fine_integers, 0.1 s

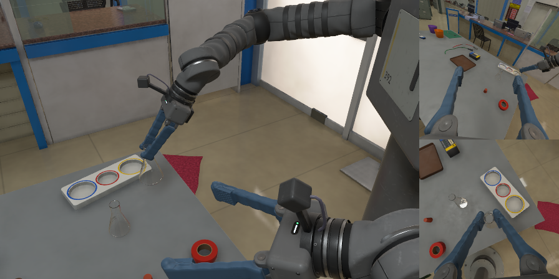R 639 -32 138, 52 17 -84, 32 -95 1, 20. L 467 339 285, 88 -37 -31, -36 -93 10, 124. Camera 426 659 644, 7 -83 -56, -100 -8 0
63940,-3170,13839,-28923,-4762,-8610,2030,46721,33876,28453,22989,-3423,16386,12400

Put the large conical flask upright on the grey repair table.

62458,-1742,10658,-28759,-5215,-8491,1106,46725,33871,28456,22990,-3424,16387,12400
